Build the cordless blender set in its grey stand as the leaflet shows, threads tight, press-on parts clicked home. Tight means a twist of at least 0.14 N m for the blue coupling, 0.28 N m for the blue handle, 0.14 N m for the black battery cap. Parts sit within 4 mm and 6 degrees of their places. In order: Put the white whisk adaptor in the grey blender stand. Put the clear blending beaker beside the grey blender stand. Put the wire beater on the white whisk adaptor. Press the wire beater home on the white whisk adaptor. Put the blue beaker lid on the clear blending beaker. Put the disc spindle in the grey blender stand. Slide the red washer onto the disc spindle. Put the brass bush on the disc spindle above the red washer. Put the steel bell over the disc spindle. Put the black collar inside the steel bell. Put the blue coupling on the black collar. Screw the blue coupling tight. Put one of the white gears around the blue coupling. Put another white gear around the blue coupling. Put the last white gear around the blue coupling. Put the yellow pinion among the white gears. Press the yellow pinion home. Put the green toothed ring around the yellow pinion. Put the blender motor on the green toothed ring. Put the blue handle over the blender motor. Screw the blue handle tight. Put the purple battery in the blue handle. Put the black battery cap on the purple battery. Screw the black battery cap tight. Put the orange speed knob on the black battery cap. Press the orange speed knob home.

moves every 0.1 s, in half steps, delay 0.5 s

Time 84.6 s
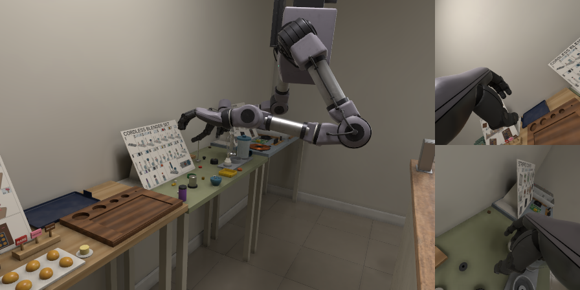C514 R508610741480598504532503595052t514503626i525592628m505548601r489540566l473537559e584550681 L479559522434574512568566468040t515481624i523426625m505425625r487425622l466425609e605546492

R474506468500502508500t499505501i499492501
R450512436501504515500t500508501i499490501
R438518415503504517500t500510501i499490500
R442522418503504515500t500510500i499490496
R451534434503506515500t500510496i499490492
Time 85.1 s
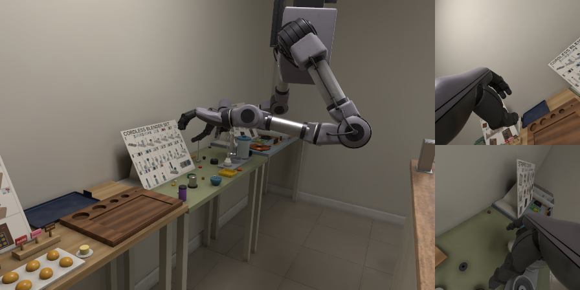C514 R508610741480598504532503595071t515488623i526605625m505543575r489540566l473537559e584550681 L479559522434574512568566468040t515481624i523426625m505425625r487425622l466425609e605546492

R459546450501504513500t500510491i499491488
R472548469502502511500t500510487i499491488
R481544482502502509500t500510488i499491492
R488538491501502506500t500510493i499491497
R494532499t500510497
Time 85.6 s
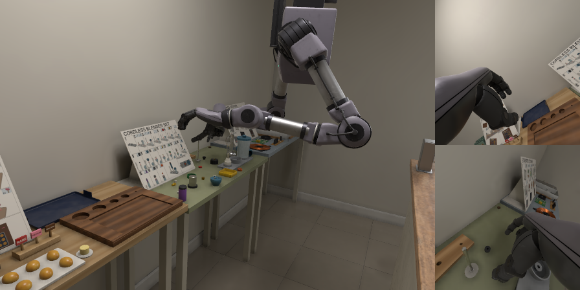C514 R495614724468595506534506594049t515502624i524587623m505543574r489540566l473537559e578558667 L479559522434574511568566468040t515481624i523426625m505425625r487425622l466425609e606546492

R498520502500502502500i500495500
Ri500495500
hold
Rt500501500
Rt500501500
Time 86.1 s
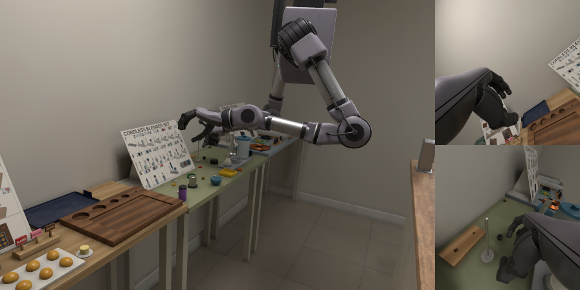C514 R489627718461592508536507593022t515520609i523571610m505543574r489540566l473537559e570561657 L479559522434574511568566468040t515481624i523426625m505425625r487425622l466425609e606546492

Rt500502500
R497502503t500501499i500497499
R478514510t500501500i500500499
R458522516t500501500i500501500
R452516516500500498500
R460506514
